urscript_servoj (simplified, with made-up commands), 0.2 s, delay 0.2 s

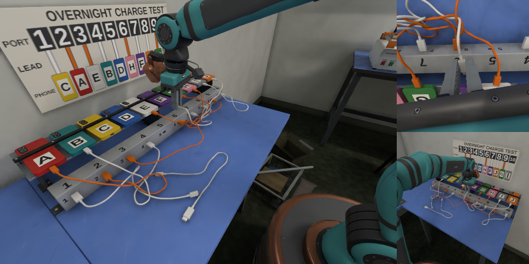R joints 29 5 104 0 66 -8, 629 -318 117, 8 -4 -100, 36 93 -1, 11. Camera 526 227 403, 4 -80 -59, -100 -4 -2
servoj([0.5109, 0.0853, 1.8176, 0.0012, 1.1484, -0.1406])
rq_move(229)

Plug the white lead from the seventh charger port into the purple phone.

servoj([0.5270, 0.1322, 1.7759, -0.0163, 1.1445, 0.0573])
rq_move(254)
